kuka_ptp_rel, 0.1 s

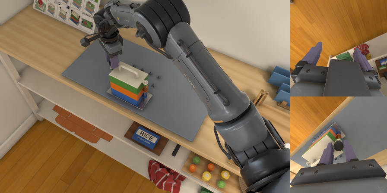R joints -35 136 -66 77 25 48 -66, 244 -790 1026, 0 0 -100, 23 -97 0, 33. L joints 20 -6 -56 93 37 -113 21, 385 -75 833, 0 0 -100, 0 -100 0, 94. Torso joints 417. Base. Camera 360 -93 1794, -20 -53 -82, -95 32 2

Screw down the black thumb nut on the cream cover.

R: PTP_REL {A1 -2.09, A2 0.29, A3 -1.27, A4 -0.64, A5 4.33, A6 -0.86, A7 -9.33}
